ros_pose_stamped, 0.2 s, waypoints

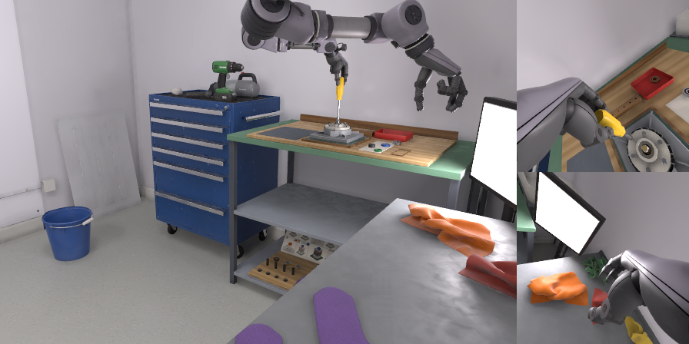R 380 -400 1120, 0 0 -100, 98 -17 0, 57, tips 15 11 124, 24 83 126, 5 83 125, -11 40 66, -27 37 60. L 434 467 1110, 5 -3 -100, -73 -68 -1, 21, tips 14 -25 124, 22 -61 126, 5 -61 124, -12 -43 55, -28 -40 51. Base. Camera -189 -1333 1243, 14 95 -29, 99 -14 1
right_pose: {position: {x: 0.3802, y: -0.4001, z: 1.1197}, orientation: {x: 0.766, y: 0.643, z: 0.000, w: 0.001}}
right_gripper: {position: 0.0571}
right_thumb: {thumb_x: 0.0148, thumb_y: 0.0106, thumb_z: 0.1244}
right_index: {index_x: 0.0237, index_y: 0.0825, index_z: 0.1255}
right_middle: {middle_x: 0.0050, middle_y: 0.0830, middle_z: 0.1253}
right_ring: {ring_x: -0.0113, ring_y: 0.0403, ring_z: 0.0659}
right_little: {little_x: -0.0270, little_y: 0.0373, little_z: 0.0597}
left_pose: {position: {x: 0.4344, y: 0.4667, z: 1.1104}, orientation: {x: 0.916, y: -0.401, z: 0.026, w: 0.004}}
left_gripper: {position: 0.0209}
left_thumb: {thumb_x: 0.0142, thumb_y: -0.0254, thumb_z: 0.1242}
left_index: {index_x: 0.0217, index_y: -0.0613, index_z: 0.1256}
left_middle: {middle_x: 0.0050, middle_y: -0.0614, middle_z: 0.1245}
left_ring: {ring_x: -0.0118, ring_y: -0.0427, ring_z: 0.0552}
left_little: {little_x: -0.0277, little_y: -0.0400, little_z: 0.0509}
base: {forward: 0.0000, left: 0.0000, turn_left: 0.000}

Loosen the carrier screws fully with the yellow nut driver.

right_pose: {position: {x: 0.3800, y: -0.4002, z: 1.1197}, orientation: {x: 0.766, y: 0.643, z: 0.000, w: 0.000}}
right_gripper: {position: 0.0573}
right_thumb: {thumb_x: 0.0149, thumb_y: 0.0107, thumb_z: 0.1244}
right_index: {index_x: 0.0236, index_y: 0.0827, index_z: 0.1256}
right_middle: {middle_x: 0.0050, middle_y: 0.0829, middle_z: 0.1254}
right_ring: {ring_x: -0.0108, ring_y: 0.0404, ring_z: 0.0660}
right_little: {little_x: -0.0268, little_y: 0.0374, little_z: 0.0597}
left_pose: {position: {x: 0.4337, y: 0.4674, z: 1.1074}, orientation: {x: 0.989, y: -0.143, z: 0.022, w: -0.006}}
left_gripper: {position: 0.0060}
left_thumb: {thumb_x: 0.0190, thumb_y: -0.0632, thumb_z: 0.1084}
left_index: {index_x: 0.0207, index_y: -0.0444, index_z: 0.1194}
left_middle: {middle_x: 0.0050, middle_y: -0.0385, middle_z: 0.1107}
left_ring: {ring_x: -0.0116, ring_y: -0.0425, ring_z: 0.0555}
left_little: {little_x: -0.0274, little_y: -0.0395, little_z: 0.0511}
base: {forward: 0.0001, left: 0.0001, turn_left: 0.000}
